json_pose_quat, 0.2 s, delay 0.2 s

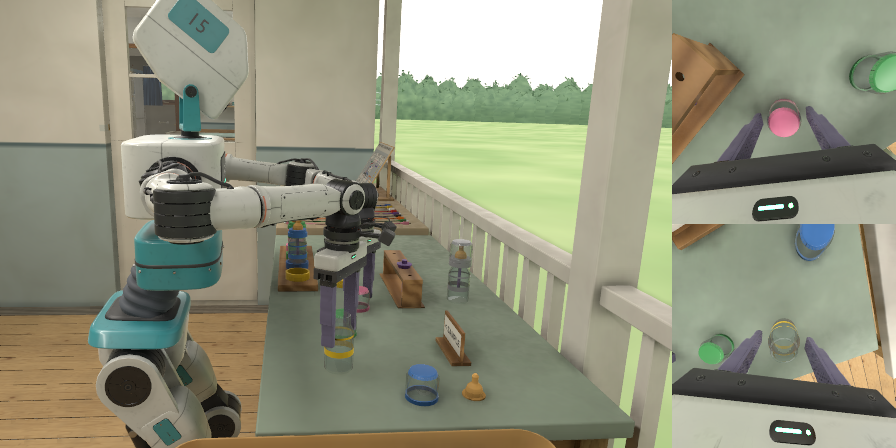R 373 -390 76, -1 0 -100, -59 -81 0, 80. L 474 -86 28, 0 1 -100, -66 -75 0, 81. Base. Camera 207 -1325 493, 16 96 -21, 99 -16 2
{"right": {"position": [0.373, -0.390, 0.076], "rotation": [0.000, -0.950, 0.311, 0.003], "gripper": 0.080}, "left": {"position": [0.474, -0.086, 0.028], "rotation": [0.003, -0.935, 0.355, 0.000], "gripper": 0.081}, "base": [0.000, 0.000, 0.000]}

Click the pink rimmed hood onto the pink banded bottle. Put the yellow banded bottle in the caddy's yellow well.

{"right": {"position": [0.373, -0.390, 0.069], "rotation": [0.001, -0.950, 0.311, 0.001]}, "left": {"position": [0.474, -0.086, 0.022]}}
